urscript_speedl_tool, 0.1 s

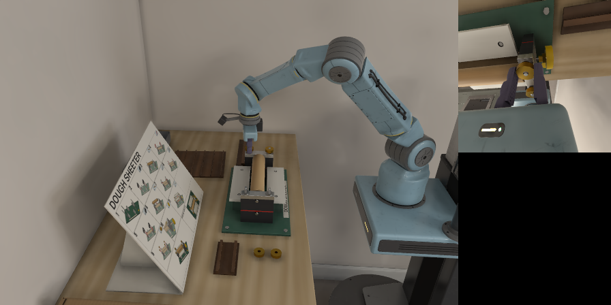R 62 657 1184, 0 100 0, 0 0 100, 27. Base. Camera 783, 0 50 87, 100 1 0

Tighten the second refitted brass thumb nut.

speedl(in_tool([-0.028, -0.005, 0.001, 0.01, 0.01, 2.24]), a=5)
rq_move(188)
set_base([0.000, 0.000, 0.00])
